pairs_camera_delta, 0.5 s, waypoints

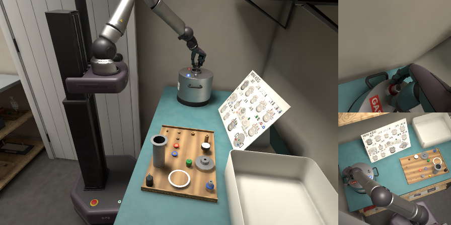R 182 -311 1318, -4 86 51, 85 -24 47, 23, tips 15 26 124, 24 65 125, 7 65 126, -10 41 57, -21 40 52. Base. Camera 1394, 4 -86 -51

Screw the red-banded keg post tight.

position x=+0 y=+1 z=+0 rotation rx=+1.6 ry=-40.1 rz=-24.0 grip=+8 thumb thumb_x=+0 thumb_y=-3 thumb_z=+0 index index_x=+0 index_y=+4 index_z=-1 middle middle_x=+0 middle_y=+3 middle_z=+0 ring ring_x=+0 ring_y=+0 ring_z=+0 little little_x=+0 little_y=+0 little_z=+0 | base forward=+0 left=+0 turn_left=+0.0
